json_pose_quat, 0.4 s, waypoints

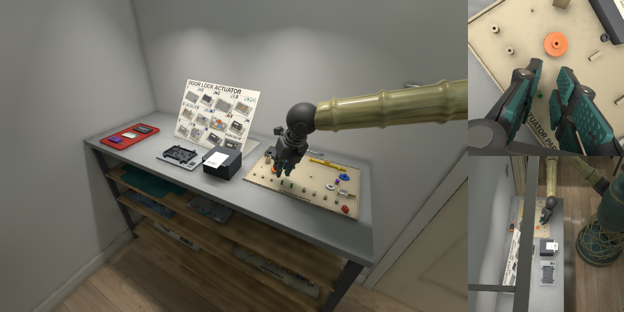R 655 -282 66, 31 0 -95, 1 -100 1, 21. Base. Camera 138 -16 490, 82 -14 -55, -17 -98 0
{"arm": {"position": [0.655, -0.282, 0.066], "rotation": [0.003, 0.987, 0.006, 0.158], "gripper": 0.021}, "base": [0.000, 0.000, 0.000]}

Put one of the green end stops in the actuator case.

{"arm": {"position": [0.655, -0.282, 0.040]}}
